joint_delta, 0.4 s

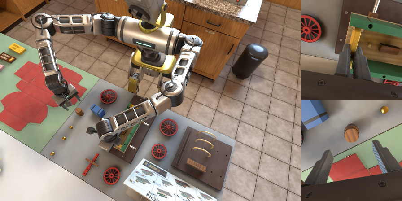R joints 110 57 -123 102 -83 72 -27, 439 -301 119, 0 0 -100, 92 -38 0, 70. L joints 95 2 -105 49 -76 82 -51, 560 20 146, -1 -1 -100, -99 12 1, 7. Torso joints 383. Base. Camera 697 235 953, -45 -14 -88, -34 94 2

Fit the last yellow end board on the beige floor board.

R500500500499500500500500 L492500497500496492500493 B500500500
